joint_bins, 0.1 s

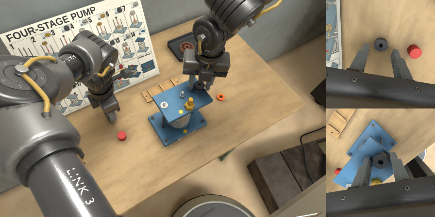R joints 117 1 -129 105 -47 17 -134, 480 -57 182, 0 0 -100, -56 -83 0, 37. L joints 93 14 -126 73 -57 12 62, 601 190 51, 0 0 -100, -100 0 0, 44. Torso joints 788. Camera 200 243 739, 41 -27 -87, -50 -87 3

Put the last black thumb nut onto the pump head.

128 128 128 128 128 128 128 45 128 128 128 128 128 128 128 101 128
